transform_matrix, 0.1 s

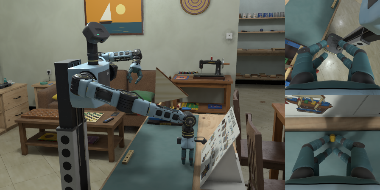R 619 -241 25, 0 0 -100, 0 -100 0, 11, tips 18 -13 130, 19 14 130, -19 9 129, -19 -8 129. L 208 342 320, 3 -67 -74, -90 -34 26, 26, tips 19 21 131, 19 -21 131, -19 -20 131, -19 20 131. Base. Camera 698 -1614 687, -21 95 -23, 98 21 -2
right matrix: 1.000 0.002 0.002 0.619 0.002 -1.000 -0.002 -0.241 0.002 0.002 -1.000 0.025; gripper: 0.011; thumb: 0.018 -0.013 0.130; index: 0.019 0.014 0.130; middle: -0.019 0.009 0.129; ring: -0.019 -0.008 0.129
left matrix: 0.425 -0.904 0.032 0.208 -0.663 -0.336 -0.669 0.342 0.616 0.263 -0.743 0.320; gripper: 0.026; thumb: 0.019 0.021 0.131; index: 0.019 -0.021 0.131; middle: -0.019 -0.020 0.131; ring: -0.019 0.020 0.131
base: 0.000 0.000 0.000

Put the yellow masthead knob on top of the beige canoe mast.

right gripper: 0.000; thumb: 0.019 -0.003 0.127; index: 0.019 -0.001 0.125; middle: -0.019 -0.002 0.124; ring: -0.019 0.004 0.124
left matrix: 0.425 -0.905 0.032 0.209 -0.664 -0.336 -0.668 0.342 0.615 0.263 -0.743 0.320; thumb: 0.019 0.022 0.131; index: 0.019 -0.022 0.131; ring: -0.019 0.020 0.130
